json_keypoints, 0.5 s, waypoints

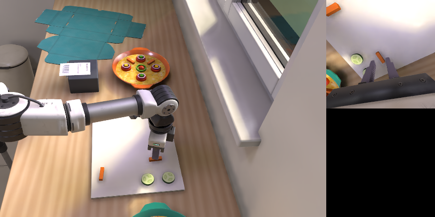R 847 -133 58, 0 0 -100, 13 99 0, 30. Base. Camera 802 -685 815, 6 70 -71, 100 1 10
{"arm": {"points": [846.7, -133.2, 178.5, 843.4, -157.5, 58.4, 849.7, -108.3, 58.5]}, "base": [0.0, 0.0, 0.000]}

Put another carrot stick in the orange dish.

{"arm": {"points": [846.6, -131.6, 149.6, 842.8, -155.5, 29.7, 848.7, -109.2, 29.4]}, "base": [0.1, 0.0, 0.000]}
